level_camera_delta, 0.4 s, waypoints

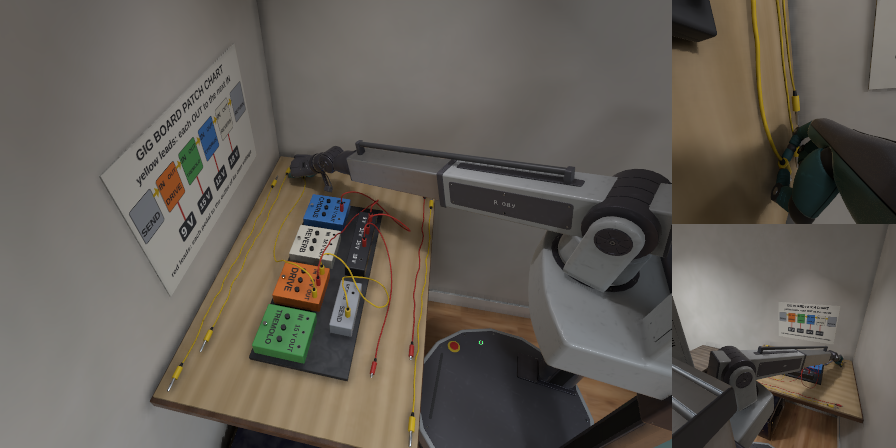R -131 890 1100, 1 74 67, -100 0 1, 0, tips 17 37 104, 22 59 103, 6 33 78, -8 29 71, -16 31 62. Base. Camera 902, -1 72 69, 100 1 0

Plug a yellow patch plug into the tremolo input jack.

R500484494502499501500t503511493i500490494m501499493r500499494l500500496 B500500500
